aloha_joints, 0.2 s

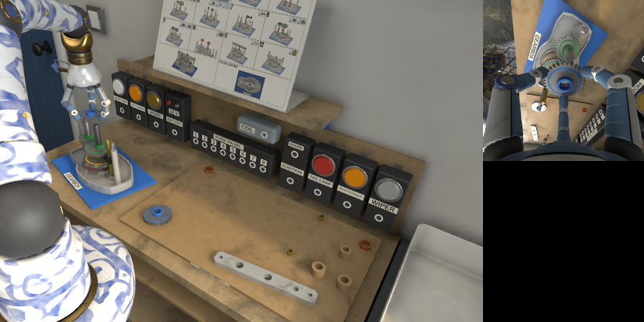R joints -64 46 -36 70 26 71 45, 468 393 190, 0 0 -100, 96 -29 0, 58, tips 0 -36 146, 33 20 146, -32 19 146. Torso joints 580. Base. Camera -122 -467 685, 72 43 -55, 54 -84 7
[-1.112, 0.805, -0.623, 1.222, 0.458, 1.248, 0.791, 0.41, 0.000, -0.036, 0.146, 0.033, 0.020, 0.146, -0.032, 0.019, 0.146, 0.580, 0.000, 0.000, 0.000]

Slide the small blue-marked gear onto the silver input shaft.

[-1.110, 0.821, -0.619, 1.192, 0.461, 1.259, 0.802, 0.31, 0.000, -0.023, 0.143, 0.017, 0.008, 0.141, -0.017, 0.010, 0.141, 0.580, 0.000, 0.000, 0.000]
